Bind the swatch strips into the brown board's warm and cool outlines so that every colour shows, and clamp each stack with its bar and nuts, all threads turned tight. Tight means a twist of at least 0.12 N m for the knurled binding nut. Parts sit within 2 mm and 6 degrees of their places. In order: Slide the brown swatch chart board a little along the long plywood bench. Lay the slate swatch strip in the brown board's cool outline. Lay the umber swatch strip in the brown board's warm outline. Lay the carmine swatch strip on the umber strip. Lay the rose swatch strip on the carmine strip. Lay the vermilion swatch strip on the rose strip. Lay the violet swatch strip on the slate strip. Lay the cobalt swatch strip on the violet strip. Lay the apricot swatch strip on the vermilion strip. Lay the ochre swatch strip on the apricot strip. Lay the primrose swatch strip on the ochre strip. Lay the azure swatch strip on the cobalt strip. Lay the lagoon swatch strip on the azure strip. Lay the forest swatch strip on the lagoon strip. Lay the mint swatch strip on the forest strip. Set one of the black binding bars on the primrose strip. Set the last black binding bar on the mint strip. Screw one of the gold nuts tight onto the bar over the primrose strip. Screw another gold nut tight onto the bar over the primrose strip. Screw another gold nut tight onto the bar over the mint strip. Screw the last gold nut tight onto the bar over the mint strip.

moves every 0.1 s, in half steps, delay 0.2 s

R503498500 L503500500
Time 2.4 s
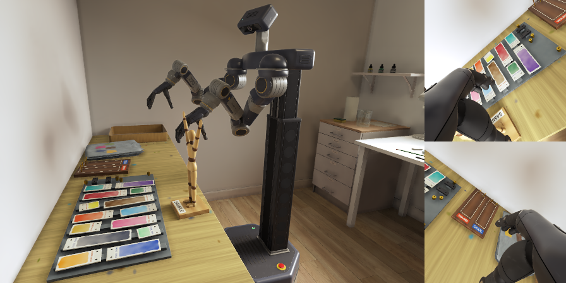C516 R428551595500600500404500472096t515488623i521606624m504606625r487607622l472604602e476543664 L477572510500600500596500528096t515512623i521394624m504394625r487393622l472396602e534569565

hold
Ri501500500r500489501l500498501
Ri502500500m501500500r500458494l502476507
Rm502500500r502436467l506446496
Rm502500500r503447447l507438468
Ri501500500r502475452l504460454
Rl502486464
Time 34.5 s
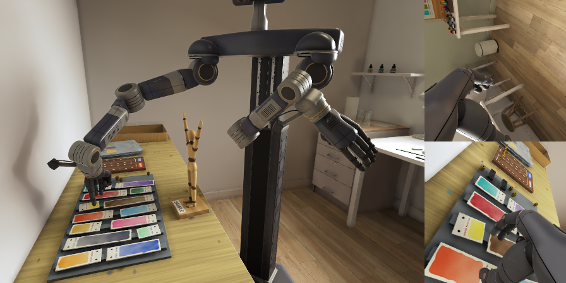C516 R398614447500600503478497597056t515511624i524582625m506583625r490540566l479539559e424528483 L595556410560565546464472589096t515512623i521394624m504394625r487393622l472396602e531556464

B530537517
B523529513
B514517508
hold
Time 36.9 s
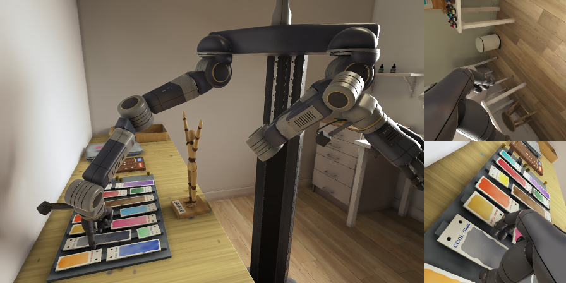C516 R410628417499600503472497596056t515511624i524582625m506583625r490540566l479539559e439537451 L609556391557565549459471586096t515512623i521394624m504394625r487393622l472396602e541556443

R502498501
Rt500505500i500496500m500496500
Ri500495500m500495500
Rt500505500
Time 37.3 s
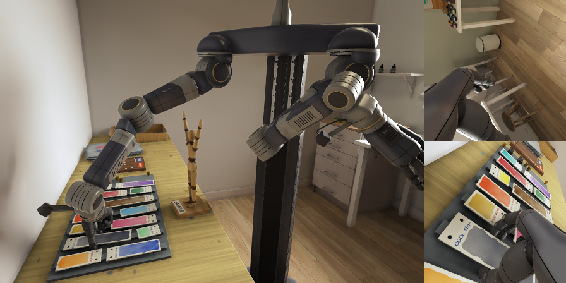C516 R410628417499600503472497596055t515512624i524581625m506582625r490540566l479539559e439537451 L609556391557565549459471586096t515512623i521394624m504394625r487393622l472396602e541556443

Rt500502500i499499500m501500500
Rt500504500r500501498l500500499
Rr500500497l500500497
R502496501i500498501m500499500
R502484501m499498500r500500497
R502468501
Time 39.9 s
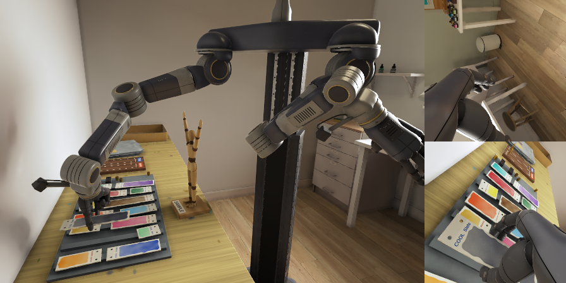C516 R410608417499600503472497596051t515514625i524580626m506580625r490540562l478539556e433522456 L609550390557565549459471586096t515512623i521394624m504394625r487393622l472396602e540550442

R502474501e503470495 L503476502e507470507
hold
hold
hold
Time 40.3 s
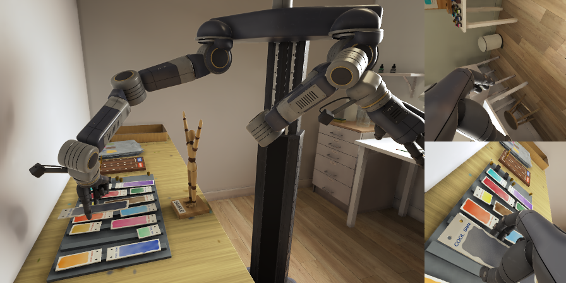C516 R410602417499600503472497596051t515514625i524580626m506580625r490540562l478539556e433516455 L609544391557565550458471586096t515512623i521394624m504394625r487393622l472396602e541544443

hold
hold
hold
B499499500
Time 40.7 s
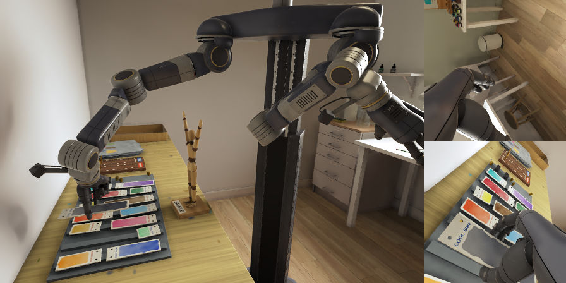C516 R410602417499600503472497596051t515514625i524580626m506580625r490540562l478539556e433516455 L609544391557565550459471586096t515512623i521394624m504394625r487393622l472396602e541544443

B498498499
B497497499
B496496499
B495495499
B494495498
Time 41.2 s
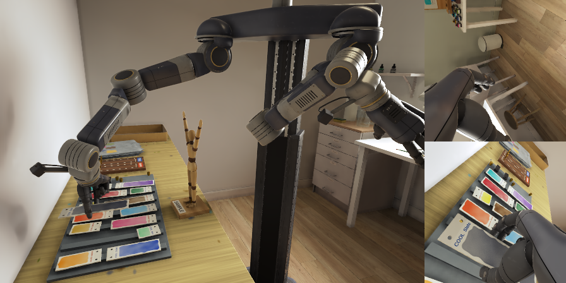C516 R409602419499600503472497596051t515514625i524580626m506580625r490540562l478539556e432516457 L608544392558565549459471586096t515512623i521394624m504394625r487393622l472396602e540544445

B494494498
B493493498
B493493498
B493493498
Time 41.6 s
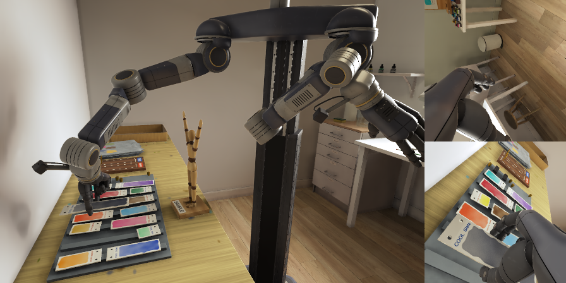C516 R408602423499600503473497596051t515514625i524580626m506580625r490540562l478539556e431516462 L607544395558565549459471587096t515512623i521394624m504394625r487393622l472396602e539544448

B493493498
B493493498
B493494498
B494494498
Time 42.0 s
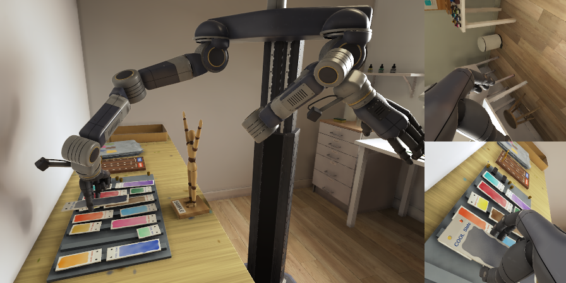C516 R406602428499600503473497596051t515514625i524580626m506580625r490540562l478539556e430516467 L605544399558565549460471587096t515512623i521394624m504394625r487393622l472396602e537544453

B495495498
B495496498
B496497499
B498497500
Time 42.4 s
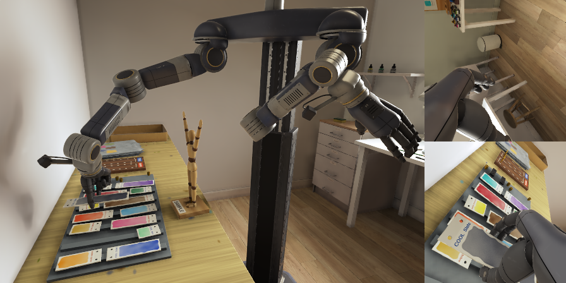C516 R405602433499600503474497597051t515514625i524580626m506580625r490540562l478539556e429516471 L604544402558565548460471587096t515512623i521394624m504394625r487393622l472396602e536544456

hold
hold
B499500499
hold
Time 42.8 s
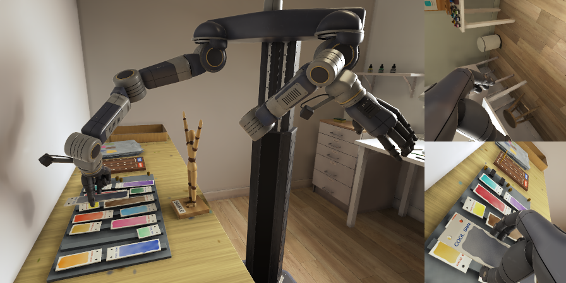C516 R405602434499600503474497597051t515514625i524580626m506580625r490540562l478539556e429516471 L603544403558565548460471587096t515512623i521394624m504394625r487393622l472396602e536544457

B499499500
hold
B499499500
B498499499
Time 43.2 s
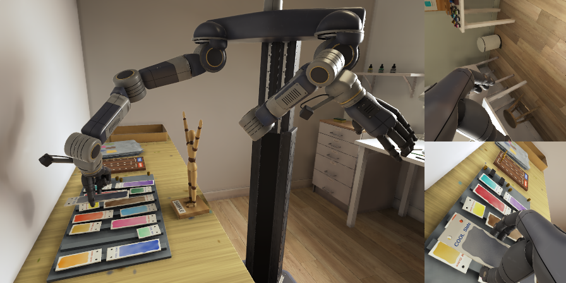C516 R405602434499600503474497597051t515514625i524580626m506580625r490540562l478539556e428516472 L603544404558565548460471587096t515512623i521394624m504394625r487393622l472396602e536544457

L503500500 B498498499
B498498499
B498498499
B497498499
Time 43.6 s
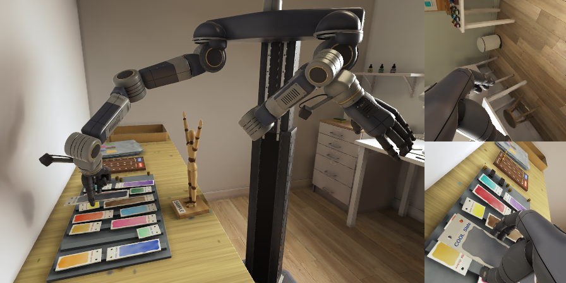C516 R404602435499600503474497597051t515514625i524580626m506580625r490540562l478539556e428516473 L603544404559565548461471587096t515512623i521394624m504394625r487393622l472396602e536544458

B497497500
B497497500
B497497499
B497497499
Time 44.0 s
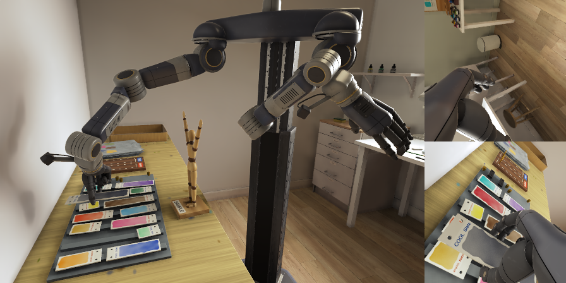C516 R404602437499600503474497597051t515514625i524580626m506580625r490540562l478539556e428516475 L602544406559565548461471587096t515512623i521394624m504394625r487393622l472396602e535544460

B497497499
B497497499
B497496499
B496496499
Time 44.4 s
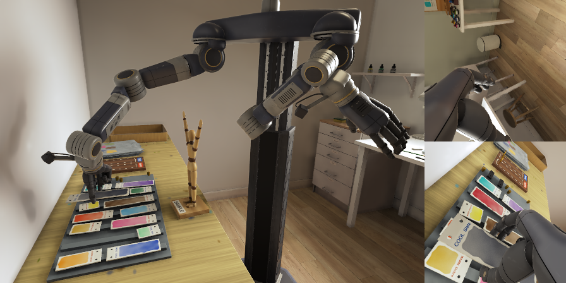C516 R403602439499600503475497597051t515514625i524580626m506580625r490540562l478539556e427516477 L601544407559565548461471587096t515512623i521394624m504394625r487393622l472396602e535544462

B496497499
B496497499
B496496499
B496496498
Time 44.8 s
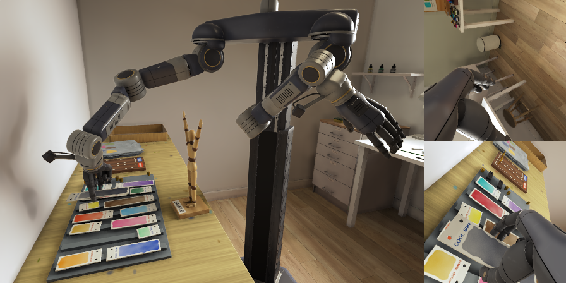C516 R402602442500600503475497597051t515514625i524580626m506580625r490540562l478539556e427516480 L600544409559565548461471588096t515512623i521394624m504394625r487393622l472396602e534544464

B496496498
B496496499
B496496499
B497497499
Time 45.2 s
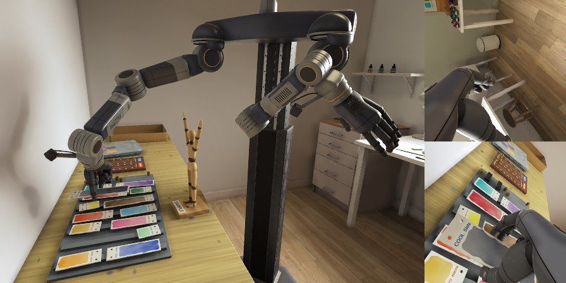C516 R401602445499600503476497597051t515514625i524580626m506580625r490540562l478539556e426516483 L599544411559565547462471588096t515512623i521394624m504394625r487393622l472396602e533544467

B497497499
B496496499
B496496499
B497497499
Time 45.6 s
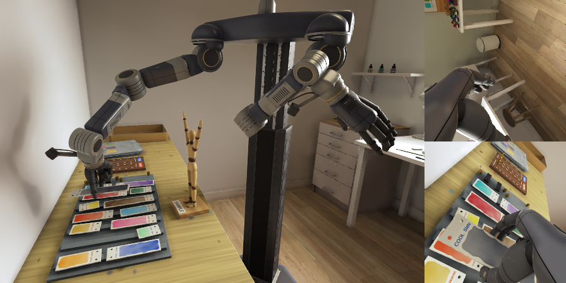C516 R401602447499600503476497597051t515514625i524580626m506580625r490540562l478539556e425516485 L599544413559565547462471588096t515512623i521394624m504394625r487393622l472396602e532544469

B497497499
B497497499
B497497499
B497497499
